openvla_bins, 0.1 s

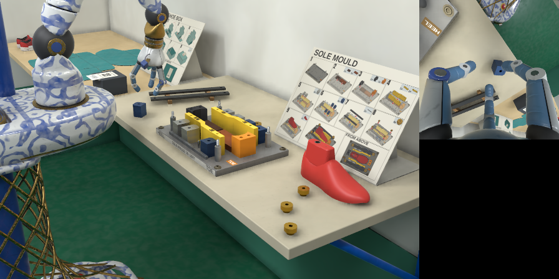R -205 -173 1777, -16 86 48, -76 -42 50, 53, tips 0 -35 147, 30 17 147, -30 17 147. Base. Camera 1487, -1 -92 -40

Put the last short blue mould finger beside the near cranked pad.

120 128 142 131 112 123 96 128 128 128 128 128 128 128 128 128 128 128 128
